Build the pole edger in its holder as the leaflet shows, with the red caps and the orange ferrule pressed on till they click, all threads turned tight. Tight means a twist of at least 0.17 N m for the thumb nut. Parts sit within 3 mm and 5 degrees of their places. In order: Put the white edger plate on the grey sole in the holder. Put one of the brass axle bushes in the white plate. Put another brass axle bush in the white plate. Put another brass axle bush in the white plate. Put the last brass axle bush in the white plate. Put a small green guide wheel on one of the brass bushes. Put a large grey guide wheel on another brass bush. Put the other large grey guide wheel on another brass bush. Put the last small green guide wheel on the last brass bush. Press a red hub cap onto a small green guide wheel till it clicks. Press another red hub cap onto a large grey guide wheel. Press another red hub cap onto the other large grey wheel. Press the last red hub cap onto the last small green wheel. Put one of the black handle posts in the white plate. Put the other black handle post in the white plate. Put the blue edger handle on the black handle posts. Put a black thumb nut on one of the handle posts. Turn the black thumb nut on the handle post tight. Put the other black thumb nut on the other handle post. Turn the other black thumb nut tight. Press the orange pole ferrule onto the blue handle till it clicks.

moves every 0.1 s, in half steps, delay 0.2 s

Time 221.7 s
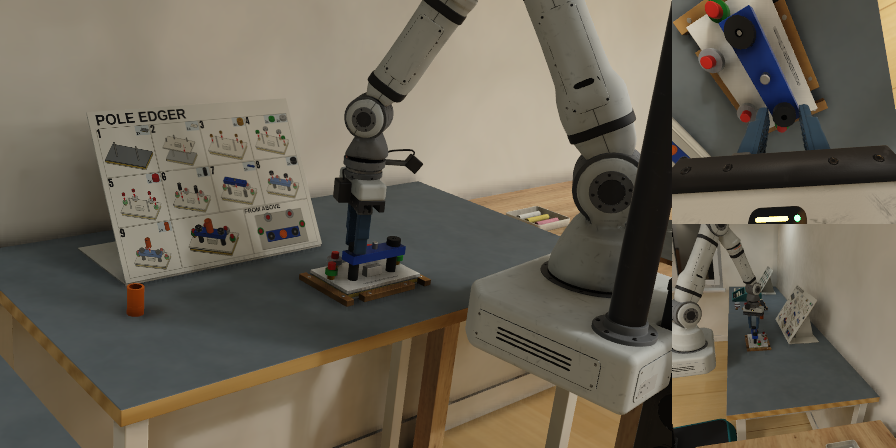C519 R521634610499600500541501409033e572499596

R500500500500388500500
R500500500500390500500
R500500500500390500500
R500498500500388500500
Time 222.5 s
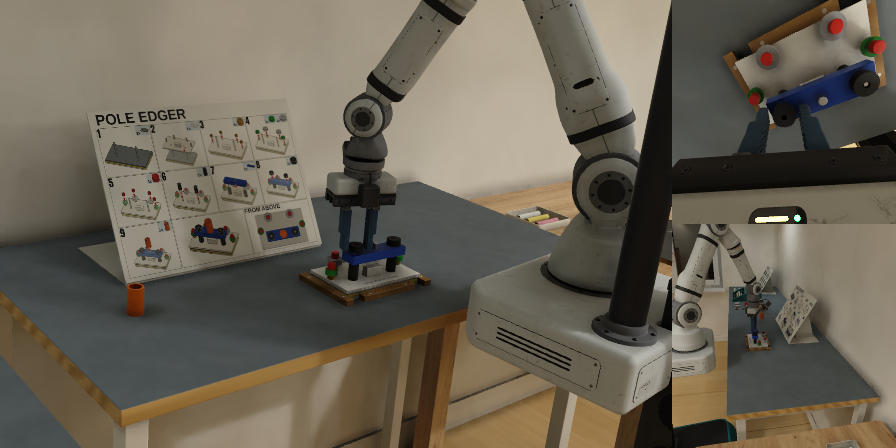C519 R521634610500600500590500544033e572499596

R500500500500474500500
R500500500
R502500499500500500467
hold
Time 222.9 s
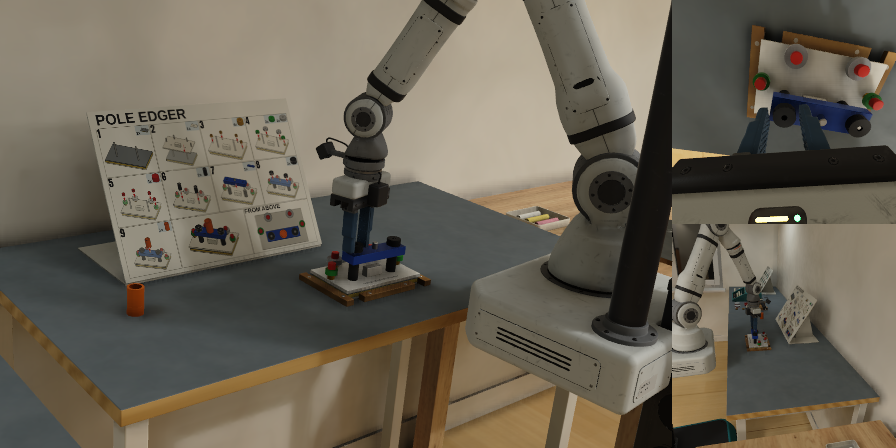C519 R521634610499600500558500582033e572499596

hold
hold
R500500500500508500500
R500500500500546500500
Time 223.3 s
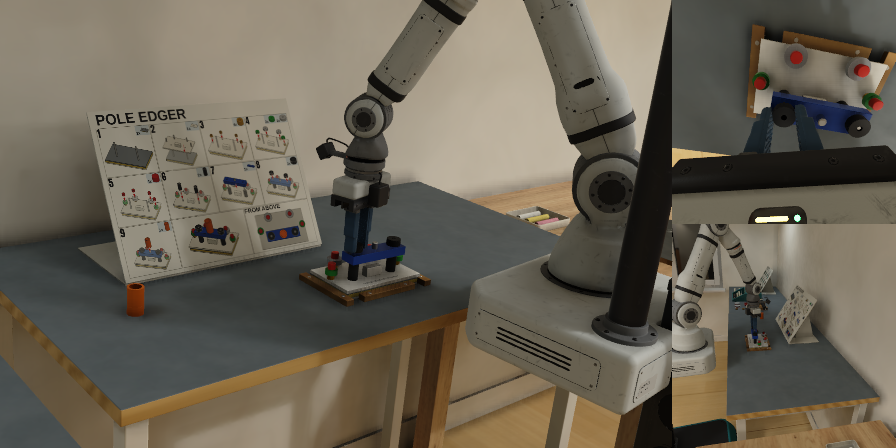C519 R521634610499600500558500582024e572499596

R500500500500586500500
R500500500500606500500
R500500500500610500500
R500500500500612500500
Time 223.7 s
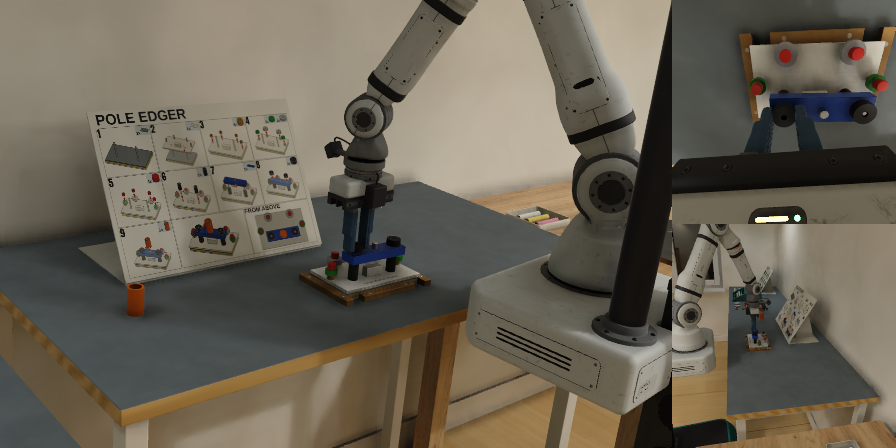C519 R521634610499600500580500560023e572499596

R500500500500612500500
R500500500500612500500
R500500500500612500500
R500500500500612500500
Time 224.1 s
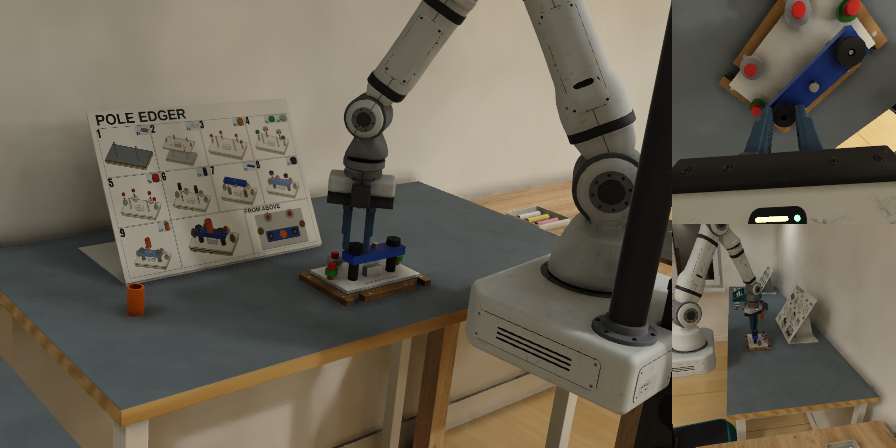C519 R521634610500600500599501485023e572499596

R500500500500610500500
R500500500500610500500
R500500500500612500500
R500500500500612500500
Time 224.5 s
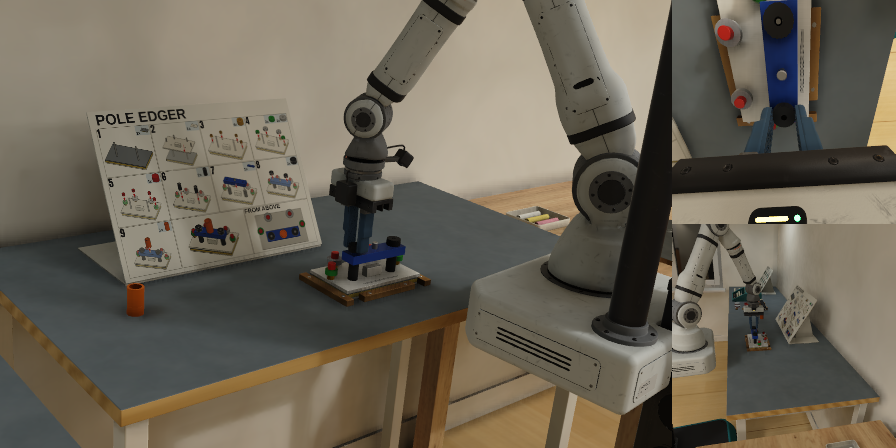C519 R521634610500600500558500418023e572499596

R500500500500612500500
R500500500500612500500
R500500500500612500500
R500500500500612500500
